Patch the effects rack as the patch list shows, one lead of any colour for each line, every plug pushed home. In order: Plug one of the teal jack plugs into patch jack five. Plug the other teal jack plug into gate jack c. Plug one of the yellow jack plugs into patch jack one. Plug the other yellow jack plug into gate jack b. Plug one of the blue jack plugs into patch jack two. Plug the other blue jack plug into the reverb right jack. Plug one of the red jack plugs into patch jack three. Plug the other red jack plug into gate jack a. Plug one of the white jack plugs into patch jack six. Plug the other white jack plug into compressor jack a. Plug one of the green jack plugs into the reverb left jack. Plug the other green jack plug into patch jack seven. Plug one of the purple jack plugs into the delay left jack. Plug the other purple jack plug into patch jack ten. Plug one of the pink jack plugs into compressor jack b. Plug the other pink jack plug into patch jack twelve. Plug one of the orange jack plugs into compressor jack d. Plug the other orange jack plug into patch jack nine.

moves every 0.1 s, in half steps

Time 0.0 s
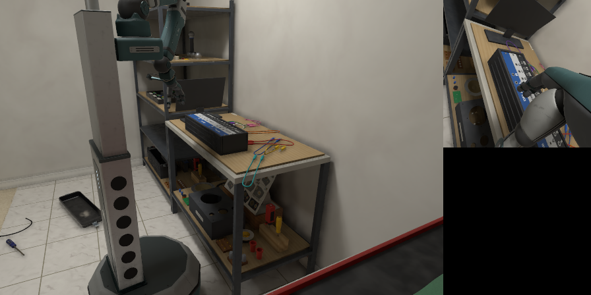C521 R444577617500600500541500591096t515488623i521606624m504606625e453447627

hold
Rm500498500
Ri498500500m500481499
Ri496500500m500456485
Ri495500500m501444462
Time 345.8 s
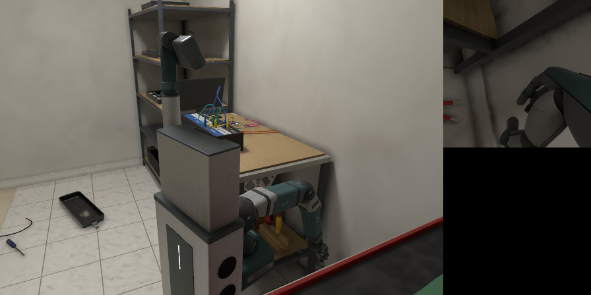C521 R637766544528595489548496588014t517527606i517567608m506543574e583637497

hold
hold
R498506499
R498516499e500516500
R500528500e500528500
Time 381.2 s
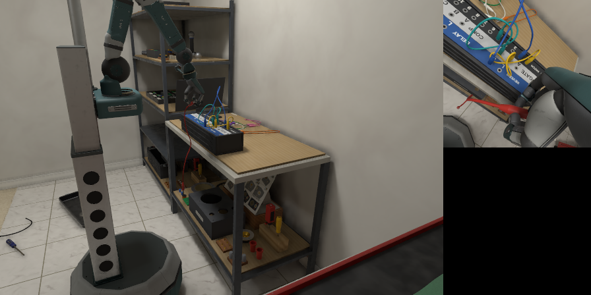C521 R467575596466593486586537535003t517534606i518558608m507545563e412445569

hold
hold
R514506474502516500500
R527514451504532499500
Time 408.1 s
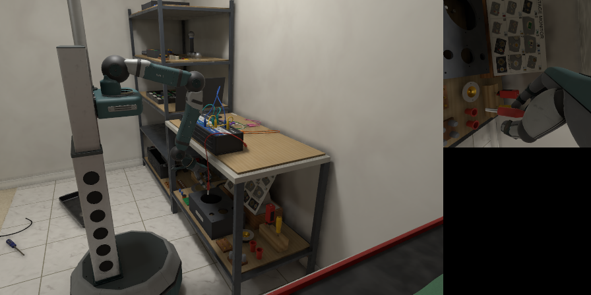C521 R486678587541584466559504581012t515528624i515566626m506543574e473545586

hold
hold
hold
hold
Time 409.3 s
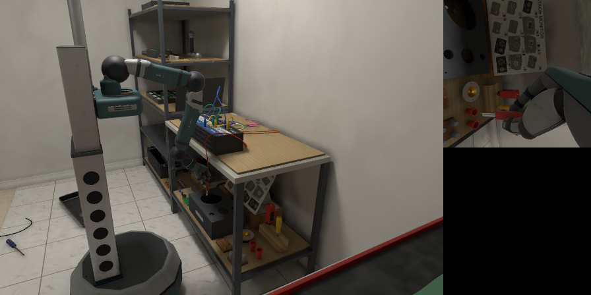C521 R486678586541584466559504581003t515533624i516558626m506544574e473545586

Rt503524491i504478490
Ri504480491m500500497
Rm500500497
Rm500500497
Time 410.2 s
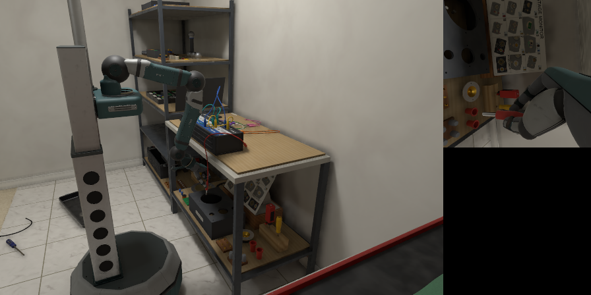C521 R485676586541584465559504580001t515534624i516556625m507544566e473544586

R463456484
R457444481500502500500
R463432480499504504500m500501498
R473420482498504510500
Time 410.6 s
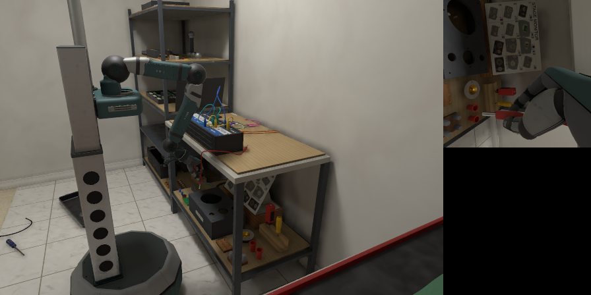C521 R477664582539585465560506579002t515534624i516556625m507545564e474536586

R487410485497504516500
R497402487496506520500
R503398488495506522500
R503396488495506523500
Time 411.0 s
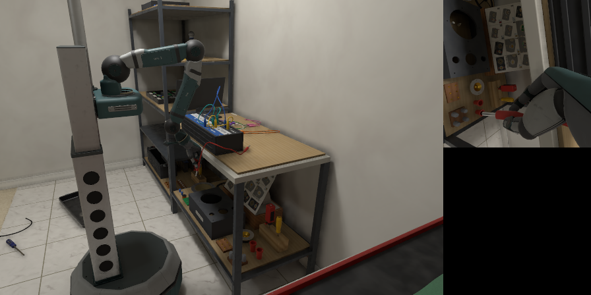C521 R475644580526588461562516577002t515534624i516556625m507545563e473511583

R503396488495506523500
R504394489497508522500
R507394487498508520500
R507392487496506518500
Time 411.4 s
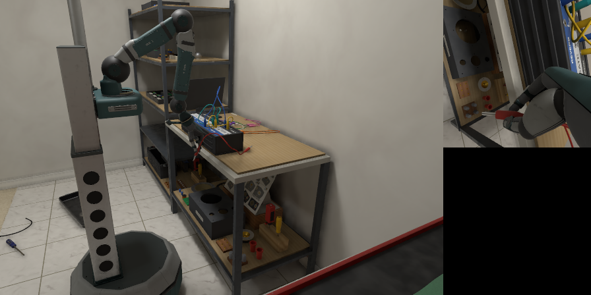C521 R475622578511590458562527574002t515534624i516556625m507545563e462481578

R509392486497506516500t504523491
R510390484497506512500
R512390484498506510500
R512390484498506510500
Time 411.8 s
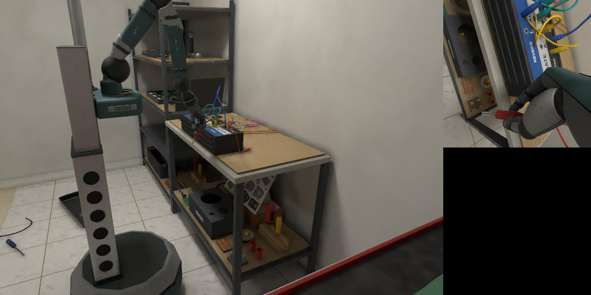C521 R477600575502590456563533571002t515534624i516557625m507545563e441459572

R512392482498506510500
R510392482498506510500
R510392484498504510500
R506392483498504510500
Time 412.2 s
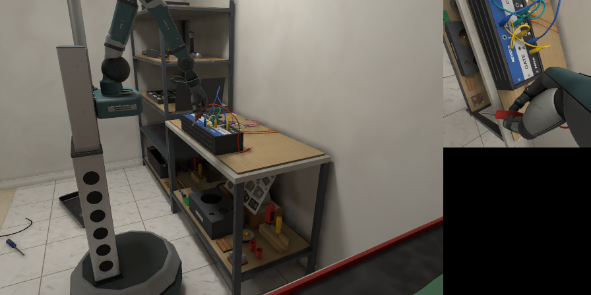C521 R478578572495589455563538568002t515534624i516557625m507545563e419447566

R502392482497506512500
R500390482498506510500
R498392481498506510500
R496392483498504510500
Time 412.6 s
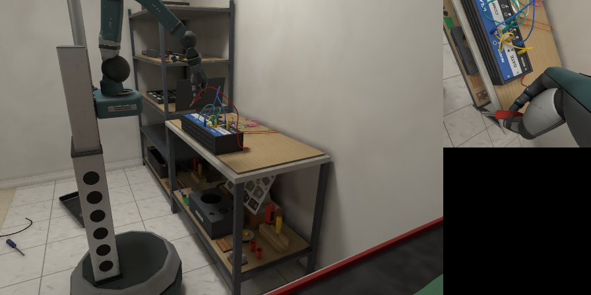C521 R477558569488588455563542566002t515534624i516557625m507545563e400443563

R494392482497504512500
R494392482500506510500
R496392481500506510500
R496392481500506510500t505523491
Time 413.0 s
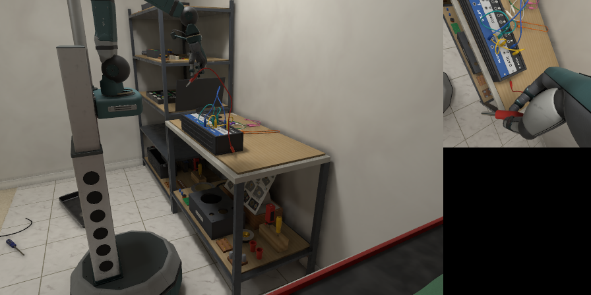C521 R475533566479587455562547563002t515534624i516557625m507545563e389443561

R496392483499504512500
R494392482500506510500
R495416485500504508500
R498458491
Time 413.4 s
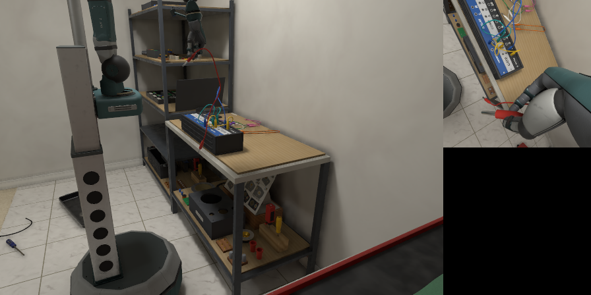C521 R473513563473585455561551561002t516534624i516557625m507545563e385443561

R501490496
hold
hold
R500500498500500500500
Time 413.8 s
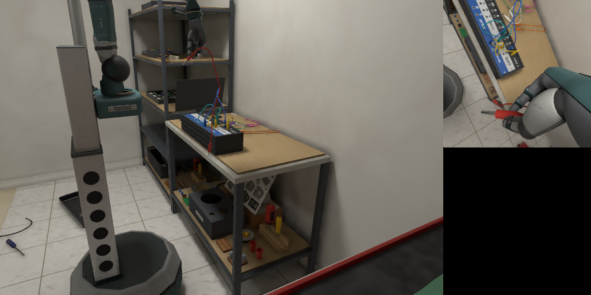C521 R473513563472585455560552561002t516534624i516557625m507545563e385443561

hold
hold
hold
hold
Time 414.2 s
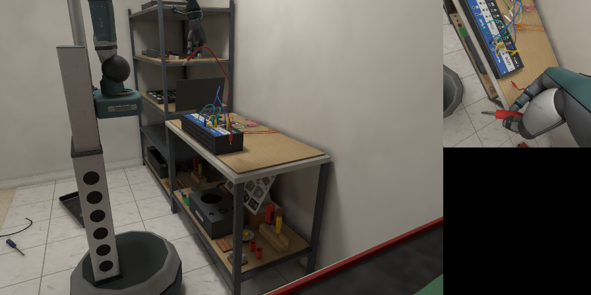C521 R474513563472585455560552561002t516534624i516557625m507545563e385443561

hold
hold
hold
hold
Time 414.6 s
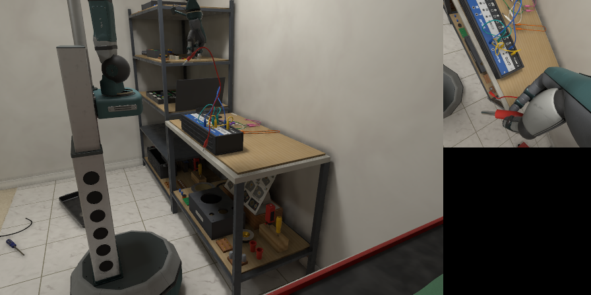C521 R474513563472585455560552561002t516534624i516557625m507545563e385443561

hold
hold
hold
hold
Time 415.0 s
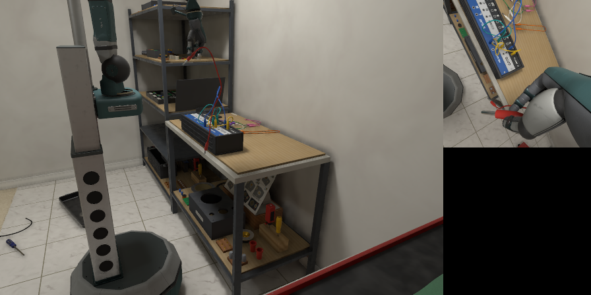C521 R474513563472585455560552561002t516534624i516557625m507545563e385443561

hold
hold
hold
hold
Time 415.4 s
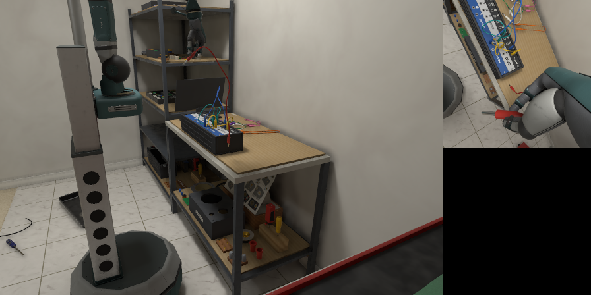C521 R474513563472585455560552561002t516534624i516557625m507545563e385443561

hold
hold
hold
hold
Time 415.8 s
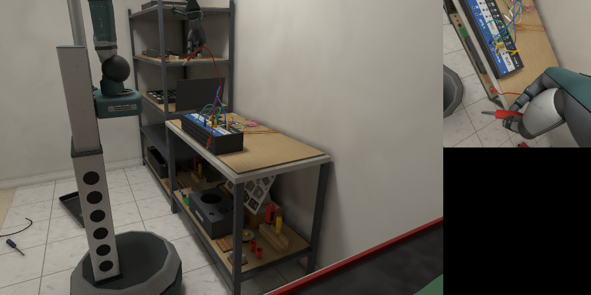C521 R474513563472585455560552561002t516534624i516557625m507545563e385443561

hold
hold
hold
Rt505523491i503481492
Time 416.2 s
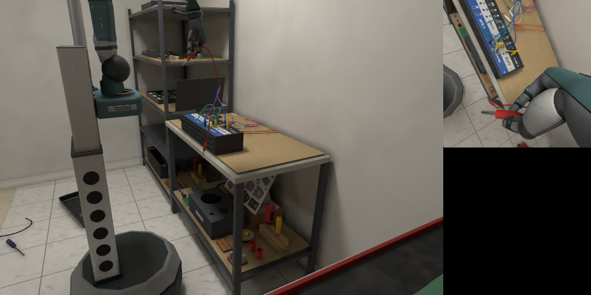C521 R474513563472585455560552561002t516534624i516557625m507545563e385443561

hold
hold
hold
hold
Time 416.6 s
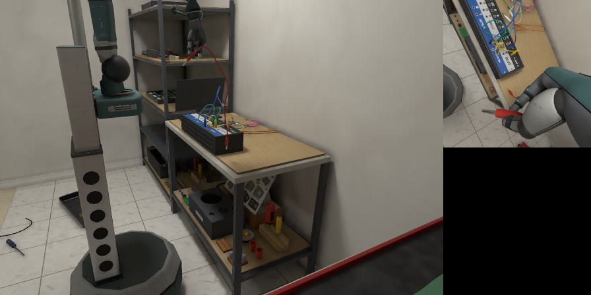C521 R474513563472585455560552561001t517535624i516557625m507545563e385443561

hold
R483528511500496502500
R465556521499492504500
R451574526499490506500
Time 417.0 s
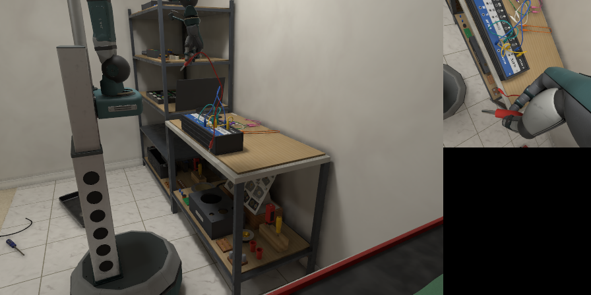C521 R470519564472585454558553562001t517535624i516557625m507545563e384443561

R451576526499488506500
R451580528498486508500
R450584532498486508500
R453588539499482506500
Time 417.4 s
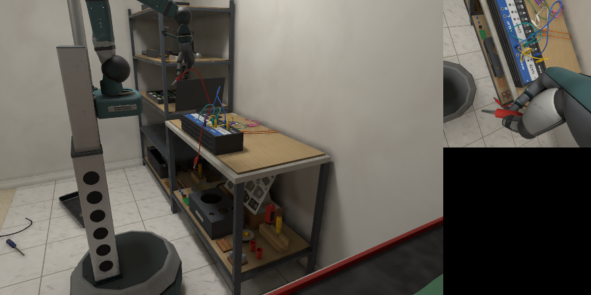C521 R459538571473583451548556568001t517535624i516557625m507545563e382444560

R459590547499478504500t502522491i503480491
R466592552499476504500
R475594558499474504500
R484592564500472500500
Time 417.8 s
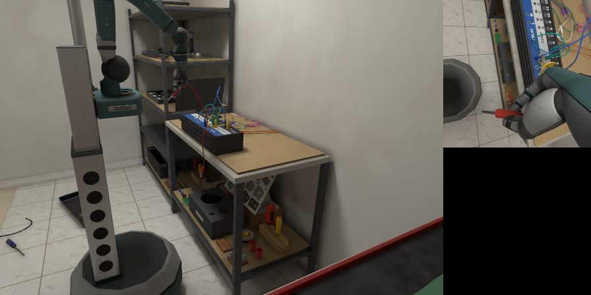C521 R453557581479581446533558574001t516535624i516558625m507545563e390443561

R498588569501472494500
R516570571507478485500
R536548571514482474500
R549524566517488467500
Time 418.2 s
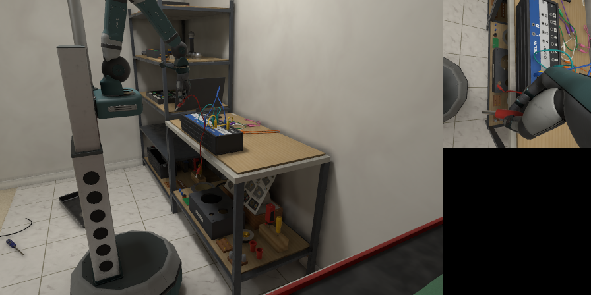C521 R458570595497586448527550582001t516535624i516558625m507545563e403444568

R555508557520494465500
R559498551522498464500
R561496550522498464500
R563496548522498464500
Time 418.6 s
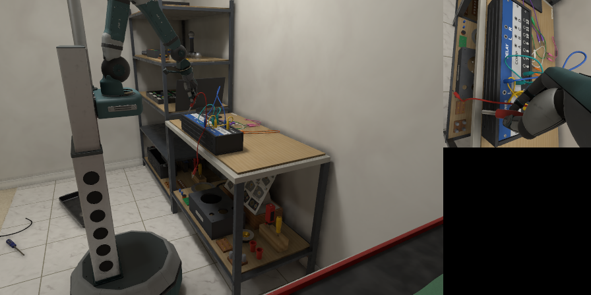C521 R471570605520590461535530589001t516535624i516558625m507545563e406444570

R564498546522498466500
R566502547522498466500
R568506547522498464500
R571510550522498464500
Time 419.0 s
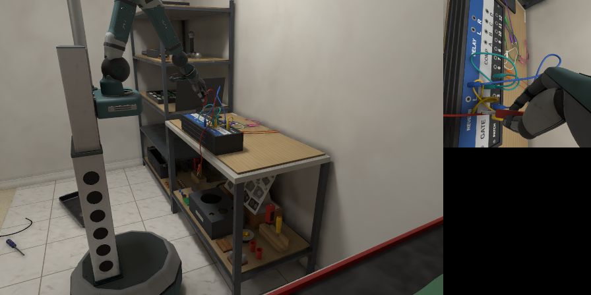C521 R484571615541588475539509592001t516535624i516558625m507545563e413446575

R573514552521498468500
R576524557515498477500
R574536557509498486500
R561552548
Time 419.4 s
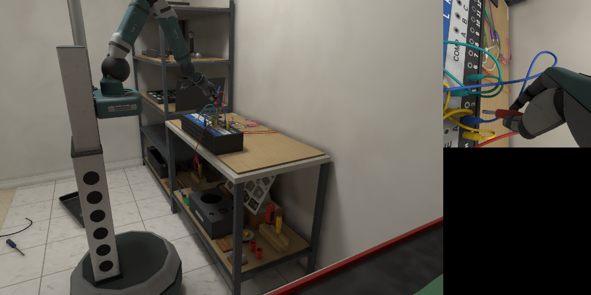C521 R499577627553583483538495593001t516535624i516558625m507545563e427453584

R546562534
R528566520t501521492i504477490
R516560510
R505538503
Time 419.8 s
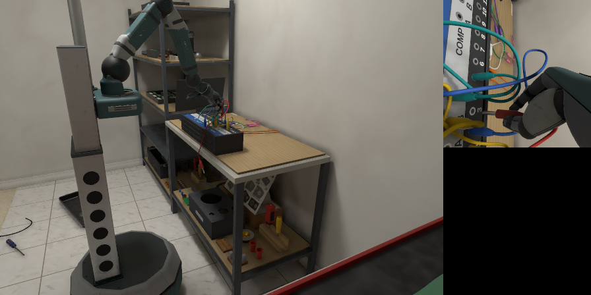C521 R504590630553583483538495593001t516535624i516557625m507545563e439464592

hold
hold
R500500500
hold
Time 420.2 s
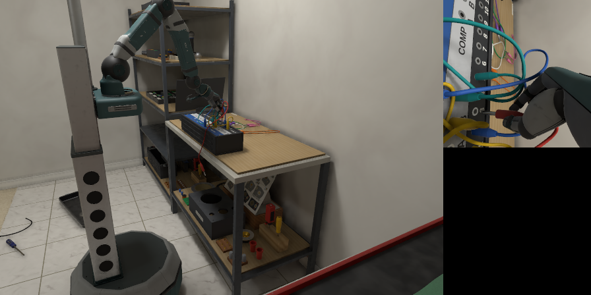C521 R504591630554583483537494593001t516535624i516557625m507545563e441465593

hold
hold
hold
hold
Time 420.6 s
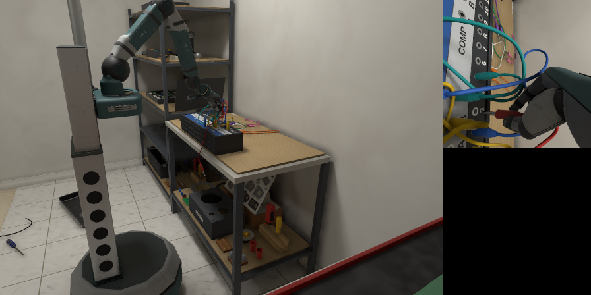C521 R505591630554583483538494593001t516535624i516557625m507545563e441465593

hold
hold
hold
hold
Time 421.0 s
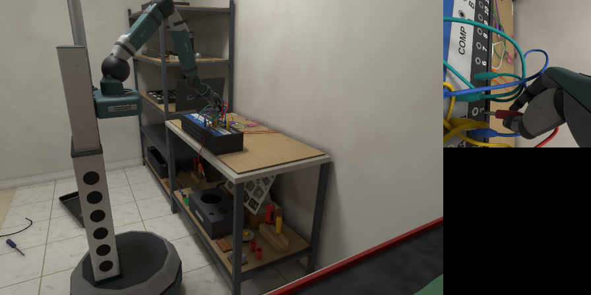C521 R505591630554583483538494593001t516535624i516557625m507545563e441465593

hold
hold
hold
hold
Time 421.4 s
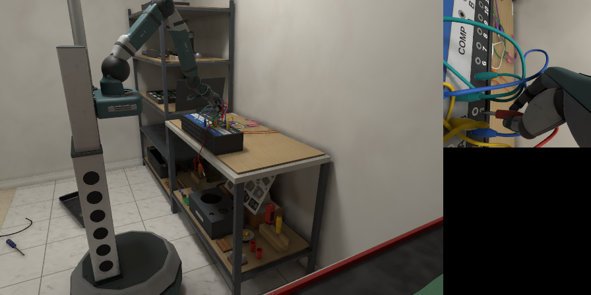C521 R505591630554583483538494593001t516535624i516557625m507545563e441465593

R500508500501498494500
R498516502501496488500
R498520502501494486500
R498518502501494488500
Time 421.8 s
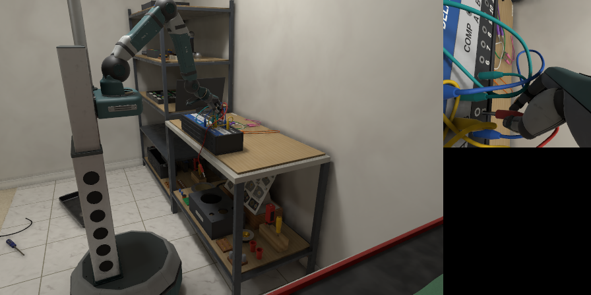C521 R505593631560579486534491594001t516535624i516557625m507545563e443468595

R500518502500496492500
R500518500
R500516500
R498514500
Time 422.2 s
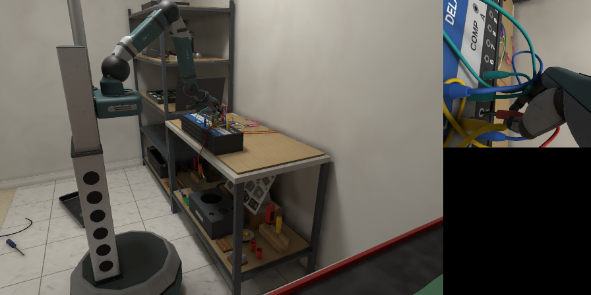C521 R505596631562577487533490594001t514535624i516557625m507545563e445471596

R498514500500500500500
hold
hold
hold
